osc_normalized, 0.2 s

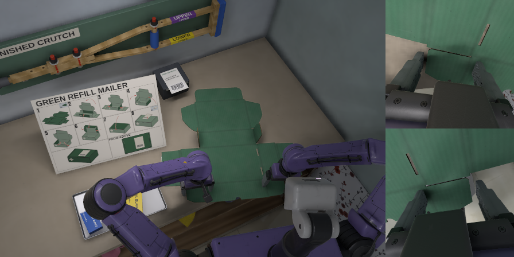R 363 -169 815, 1 5 -100, -15 -99 -5, 86. L 384 133 816, 0 -5 -100, 0 -100 5, 86. Base. Camera -110 333 2110, 50 -15 -85, -19 -98 7

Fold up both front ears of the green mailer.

[0.005, 0.032, 0.001, -0.001, 0.004, 0.002, -0.83, 0.000, -0.033, -0.003, 0.001, 0.005, 0.001, -0.84, 0.000, 0.000, 0.000]
